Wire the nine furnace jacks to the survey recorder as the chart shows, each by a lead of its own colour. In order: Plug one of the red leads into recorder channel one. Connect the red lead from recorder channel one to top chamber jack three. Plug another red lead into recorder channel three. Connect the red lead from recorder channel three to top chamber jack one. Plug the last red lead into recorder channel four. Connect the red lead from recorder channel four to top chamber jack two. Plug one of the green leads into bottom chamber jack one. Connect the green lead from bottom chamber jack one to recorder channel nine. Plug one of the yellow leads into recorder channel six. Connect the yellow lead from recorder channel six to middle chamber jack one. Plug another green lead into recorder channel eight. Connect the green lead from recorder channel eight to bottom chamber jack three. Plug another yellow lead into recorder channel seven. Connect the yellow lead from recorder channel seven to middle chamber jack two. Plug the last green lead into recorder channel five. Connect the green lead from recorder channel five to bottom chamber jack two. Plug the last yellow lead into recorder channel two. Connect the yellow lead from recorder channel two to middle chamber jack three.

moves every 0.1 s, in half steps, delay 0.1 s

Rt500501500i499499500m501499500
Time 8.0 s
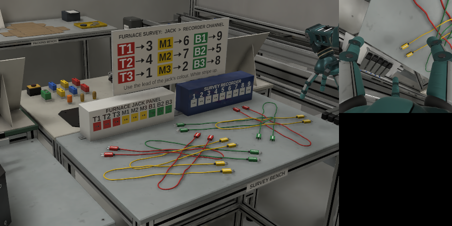C523 R660650660500600500434500575148t500416653i573542653m427542653e658574610

Rt500503500i494497501m506497501
Rt500522506i482489505m518489505
Rt500527507i482489505m518489505
Rt500527505i482489503m518489503
Rt500531500i481489501m519489501
Rt500534495i481489500m519489500
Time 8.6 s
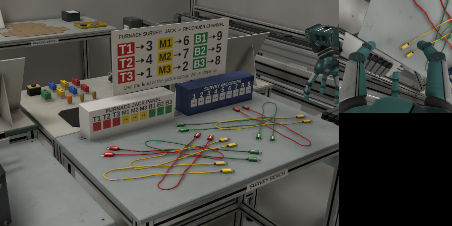C523 R660650660500600500434500575096t500447660i550529658m450529658e658574610

Rt500534491i482489498m518489498
Rt500532486i485491497m515491497
Rt500529483i489493497m511493497
Rt500526480i492495497m508495497
Rt500522480
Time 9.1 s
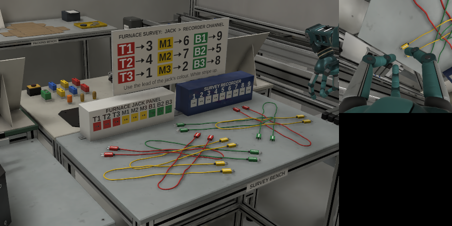C523 R660650660500600500434500575024t500502641i526515655m474515655e658574610

Rt500518482
Rt500514484i499499499m501499499
R500494500t500510481
R500480500t500506490e500478500
R500462500t500502494e500462500
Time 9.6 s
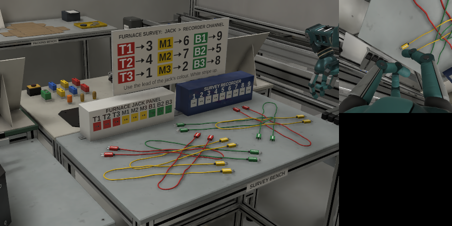C523 R660650660500600500434500575036t500528611i522513653m478513653e658572611

R500450500t500500496e500448500
R500450497e500440503
R499454499t500499496e500452500
R500466500t500500497e500476497
Rt500500498e502496496
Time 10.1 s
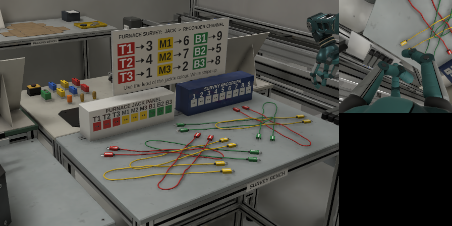C523 R660638660500600500434500575036t500528604i522513652m478513652e658561611

hold
hold
Rt500500501
hold
Rt500500502
R500502500t500501502
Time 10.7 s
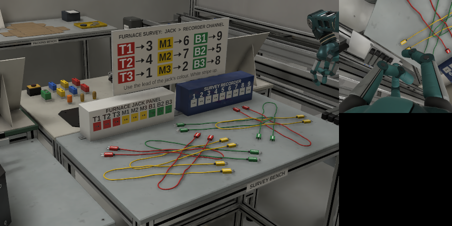C523 R660637660500600500434500575036t500529604i522513652m478513652e658561610

R501510501501500501500t500501502
R503520503504502504500
R504528507505502506500t500500501e510530491
R505536506507502507500e513550488
R507546505509502510500e515564484
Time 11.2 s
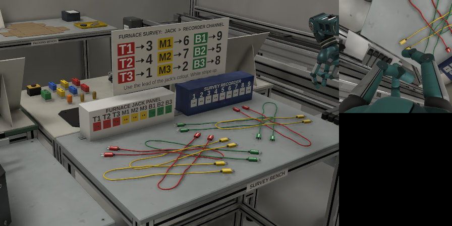C523 R660642661496600504435495576037t500530607i522513652m478513652e660568609

R508552503511502512500e519566480
R511558501512504513500e523574474
R513562499513504515500e526580466
R513562494515504516500
R515562487516504515500
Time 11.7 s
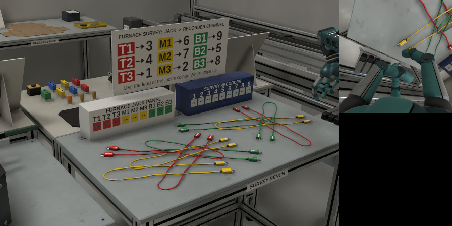C523 R663657661484598514439479576037t500530607i522513652m478513652e666586602

R514558479518504517500
R514554474519502518500
R513548467520502517500
R514542458521502514500
R512534454521504514500
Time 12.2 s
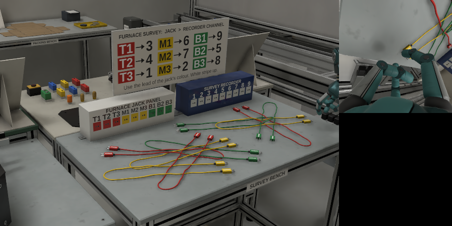C523 R666669656473592529444460573037t500529607i522513652m478513652e671604588

R510526451519502515500
R507516451521502514500
R504510448519502512500
R503504446518502511500
R503498449516500509500
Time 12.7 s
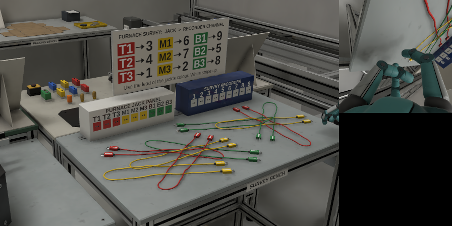C523 R667674642463581546452441565037t500530607i522513652m478513652e675622561

R501492453515500508500
R498490459511502506500
R498490464510502505500
R499492472510500505500
R500494479
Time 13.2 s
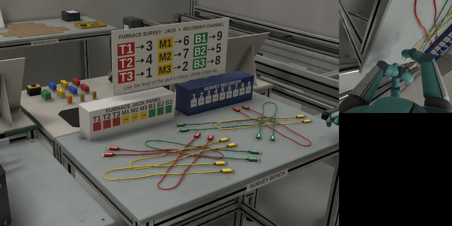C523 R667671632459573554456432558037t500530607i522513652m478513652e675627546

R499496487503500503500
hold
hold
hold
hold
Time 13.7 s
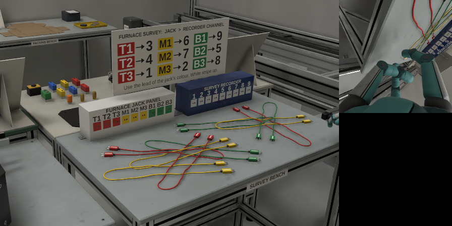C523 R667671631458572555457431558037t500530607i522513652m478513652e674627544

hold
B500500507
B500500522
R497500500 B500500541
B500500556
R496500498 B500500566
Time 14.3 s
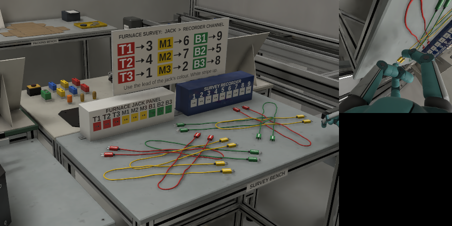C523 R656671628453572551451431553037t500529607i522513652m478513652e671627543

B500500569
B500500566
B500500557
B500500542
B500500524
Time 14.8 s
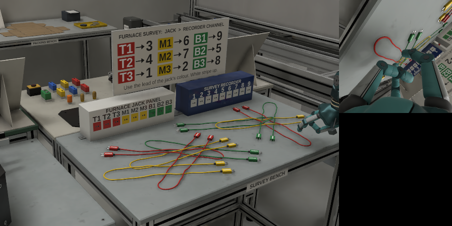C523 R633671620444572540442431542037t500530607i522513652m478513652e666627540

R503500501 B502500508
B509500500
B519500498
B529500498
B538500499
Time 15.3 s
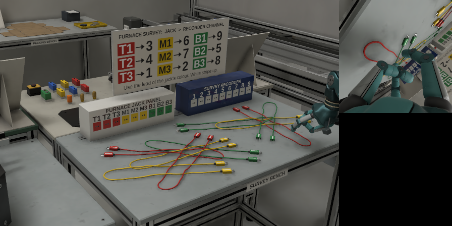C523 R627670620442572539441430541037t500530607i522513652m478513652e662627541

B547500499
B555500500
B562500500
B567500500
B571500499
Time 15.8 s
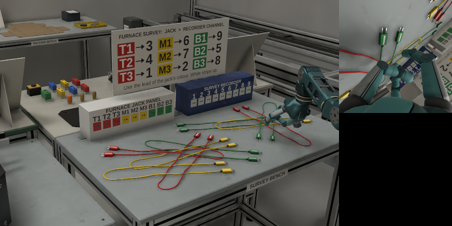C523 R600671636443572539441430541037t500529607i522513652m478513652e634627557

B572500499
B573500499
B573500500
B571500500
B567500500
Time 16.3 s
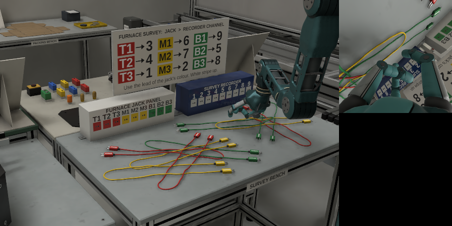C523 R568671655443572539441431541037t500530607i522513652m478513652e602627575

B561500499
B555500499
R504498498 B548500499
B539500500
B530500500
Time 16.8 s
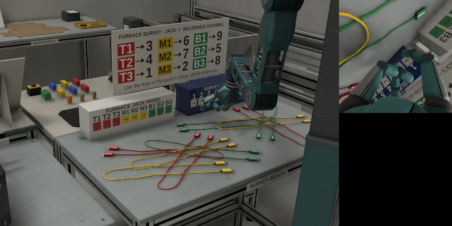C523 R545671669443572539441431541037t500530607i522513652m478513652e579627589

B520500500
hold
B502500494
B499500481
B500500463
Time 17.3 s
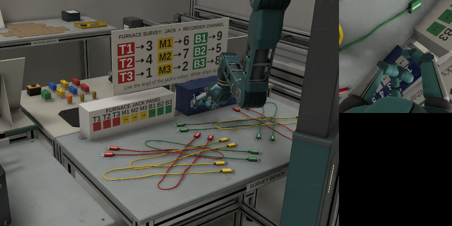C523 R543671672444572540442431542037t500530607i522513652m478513652e575627592

R501500502 B500500448
B500500436
B500500429
R503500501 B500500425
B500500426
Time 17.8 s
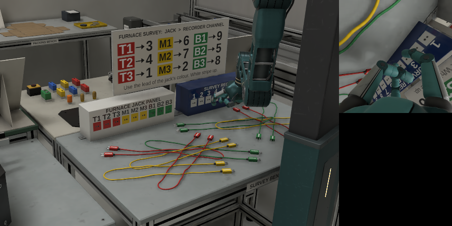C523 R568671682454572552452431554037t500529607i522513652m478513652e582627596

B500500431
B500500441
B500500454
R497500500 B500500469
B500500485
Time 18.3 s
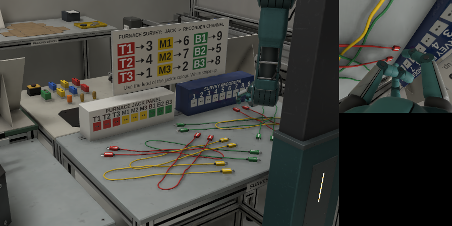C523 R591671685465572560464431562037t500530607i522513652m478513652e588627598

R497500497
hold
hold
hold
hold
hold
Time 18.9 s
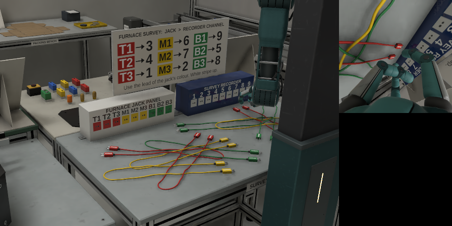C523 R591671684465572560464431563037t500530607i522513652m478513652e588627598

hold
hold
R491496511
R480492523500498500500
R470498535
R466508539500496500500
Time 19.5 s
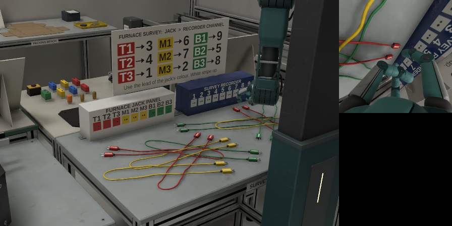C523 R588670688465572560464431562037t500530607i522513652m478513652e588626601

R472516532
R484516518
R495512506
R499504502
hold
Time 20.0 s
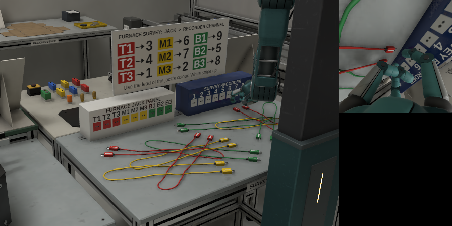C523 R584673693464572559463431562037t500529607i522513652m478513652e587625604

hold
R500510503
R499522504
R500532506501500498500
R500538506
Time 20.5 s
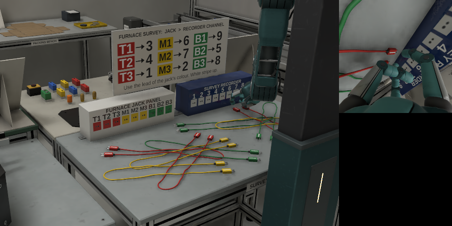C523 R584677693464572559463430561037t500530607i522513652m478513652e587625605

R502536504
R500528503
R500520500
R500512500
R500506500
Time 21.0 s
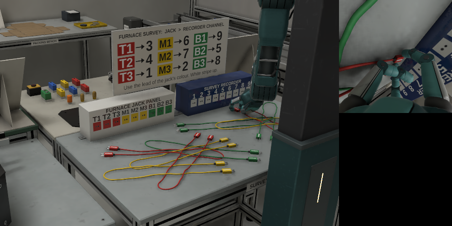C523 R584683694464572560463430561037t500530607i522513652m478513652e588625605

hold
hold
R498504499i499499501
R498502499
R498500499
R500498500
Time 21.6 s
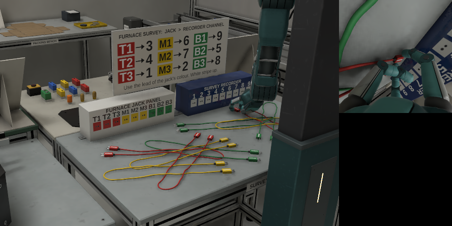C523 R584683694464571560463430561037t500530607i522513653m478513652e588625605

hold
Ri500500499
hold
hold
Ri491495500m508495501
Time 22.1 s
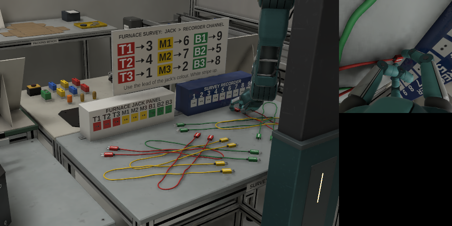C523 R584683694464572560462430561036t500529607i521512652m478513652e588625605

Ri485491493m515491493
Ri484491492m516491492
Ri484491491m516491491
Ri485491491m515491491
hold
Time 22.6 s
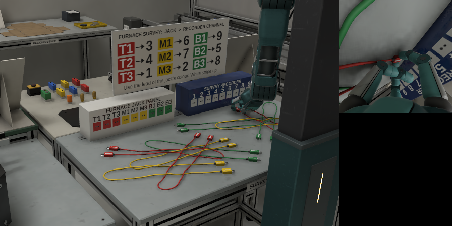C523 R584683694464572560462430561025t500530607i515509651m486508650e588625605

hold
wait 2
R500496497
R500490497
R501478498
R503466497
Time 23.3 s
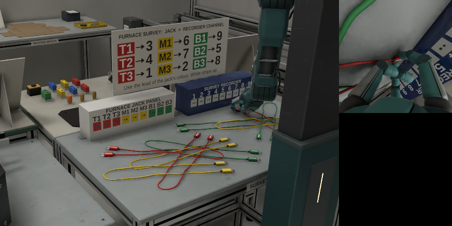C523 R584682694464572560462431561025t500530607i515508651m486508650e587625605

R507454492
R509446487
R509452487
R506466490
R504484495
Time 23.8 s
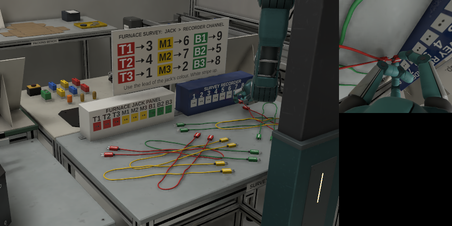C523 R586670691465572560462430561025t500530607i515508650m486508650e588626603

hold
R500500500
hold
hold
hold
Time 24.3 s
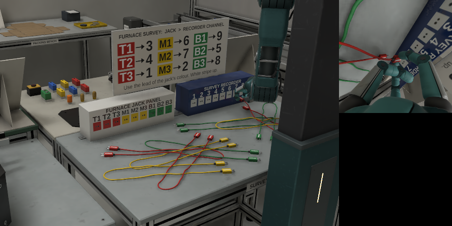C523 R586669691464572560462430561025t500529607i515508650m486508650e588626603

hold
hold
hold
R489496491
R477492477
R457486458500498500500
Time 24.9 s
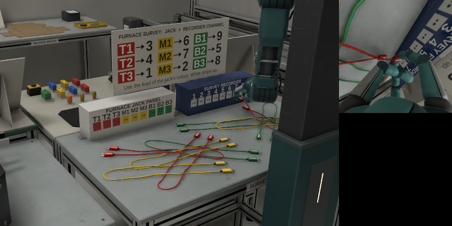C523 R585669690464572560462431561025t500529607i515508650m486508650e588626603

R441480443500496500500
R424478429499494502500
R418482424499494502500
R415490421502494501500
R417498422502494501500
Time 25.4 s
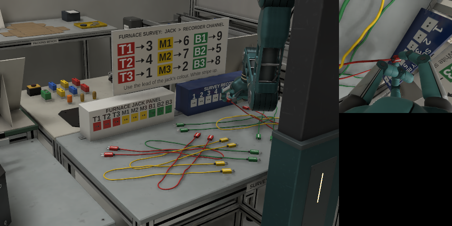C523 R566664671462572558460431560025t500530607i515508650m486508650e584629585

R420506433500494503500
R427512453499494502500
R437520485
R448526514
R460524531
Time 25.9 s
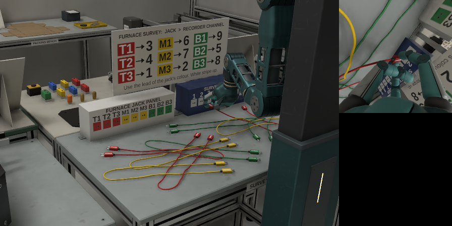C523 R548668663460572557458431559025t500530607i514508650m486508650e585629579

R469518536
R479510530
R487506518
R495502506
R499500502
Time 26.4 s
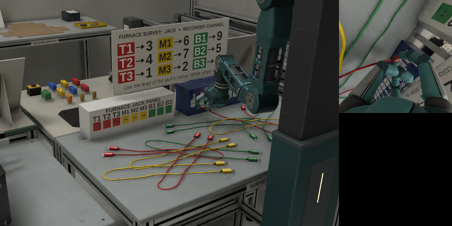C523 R543671669460572557458431559025t500530607i514508650m486508650e582629586

hold
hold
hold
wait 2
R496500505
R494500510
